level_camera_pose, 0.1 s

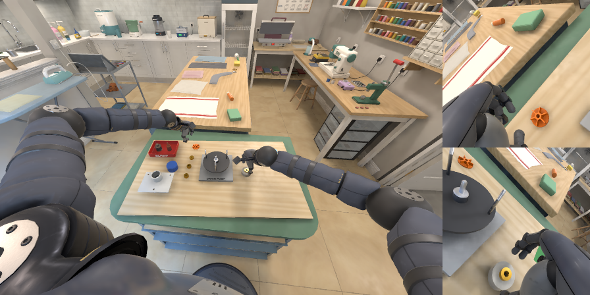R 128 586 438, 0 100 0, -15 0 99, 59, tips 15 10 124, 24 83 125, 6 84 125, -10 40 66, -22 39 60. L -175 548 606, 0 100 0, -31 0 -95, 16, tips 17 -25 106, 17 -69 108, 7 -44 74, -10 -41 65, -22 -40 59. Base. Head 22 46. Camera 652, 0 72 70, 100 0 0
R532646359500600500485500599059t500500500i500500500m500500500r500500500l500500500 L456637401500600500469500405016t500500500i500500500m500500500r500500500l500500500 B500500500 E500500

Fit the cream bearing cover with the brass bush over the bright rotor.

R532647359500600500485500599059t500501500m500499500 Li500501500r500500499l500500499
